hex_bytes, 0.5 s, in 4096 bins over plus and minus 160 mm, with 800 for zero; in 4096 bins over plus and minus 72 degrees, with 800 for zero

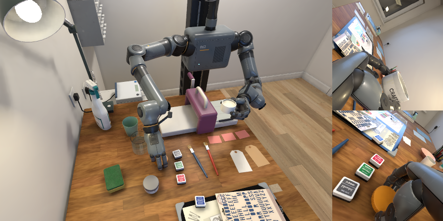R -23 669 435, 7 100 0, 19 -1 -98, 52, tips 17 11 124, 27 80 125, 6 80 124, -14 43 56. L 254 488 551, -92 -20 -33, -30 -15 94, 33, tips 16 -11 124, 26 -75 125, 6 -45 64, -14 -43 57. Camera 1446, 0 67 74, 100 0 0

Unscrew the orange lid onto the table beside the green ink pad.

7F67F78968008008009D0800800800800800800800800800800800800800800800800800800D1A800800800800800800800800800800800800
